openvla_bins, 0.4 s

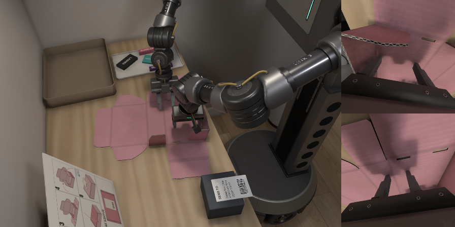R -17 -33 1281, 7 87 49, 99 -11 5, 42. L 64 39 1208, 1 43 90, -100 9 -3, 85. Camera 1770, -3 -65 -76

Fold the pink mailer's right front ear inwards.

159 81 96 153 129 132 104 128 135 138 128 128 128 196
